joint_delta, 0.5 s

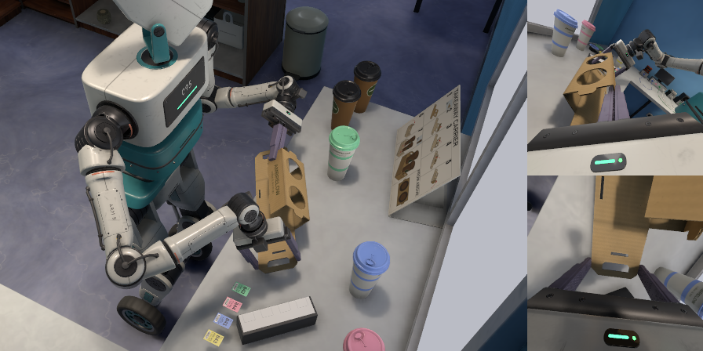R joints 55 45 -67 111 -125 77 -56, 495 -154 65, 33 17 -93, 83 41 37, 111. L joints -7 10 16 121 -91 91 -20, 368 104 167, 24 -95 -22, -68 -33 66, 2. Torso joints 386. Base. Camera 722 -887 1334, -23 60 -77, 91 42 5

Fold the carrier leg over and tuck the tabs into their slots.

R549347465254582625479490 L468496470372441462062498 B500500500
